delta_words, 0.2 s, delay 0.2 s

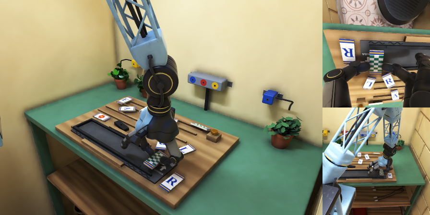R -11 454 569, -4 99 15, -77 -12 63, 27, tips 0 -27 158, 30 110 168, 0 23 160, -30 110 168. Camera 1330, 0 45 89, 100 -1 0

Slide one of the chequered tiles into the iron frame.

R down 12 near 3 tipnear 3 tipleft 3 close 15t500503499i500502499m500497498r500502499
